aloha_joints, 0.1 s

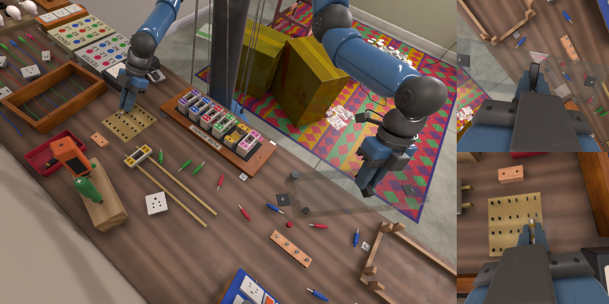R joints 1 -11 103 -17 -58 28, 486 -279 876, 55 -26 -80, -42 -91 0, 13. L joints 22 45 60 2 -86 -5, 710 457 1054, 32 9 -94, 27 -96 0, 18. Torso joints 782. Base. Camera 1002 107 1529, -53 1 -85, -16 98 11
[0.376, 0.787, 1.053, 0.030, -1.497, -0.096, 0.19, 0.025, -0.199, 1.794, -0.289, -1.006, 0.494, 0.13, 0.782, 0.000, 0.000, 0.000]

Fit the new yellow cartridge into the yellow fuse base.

[0.376, 0.783, 1.063, 0.031, -1.503, -0.096, 0.00, 0.025, -0.203, 1.861, -0.280, -1.064, 0.474, 0.00, 0.782, 0.000, 0.000, 0.000]
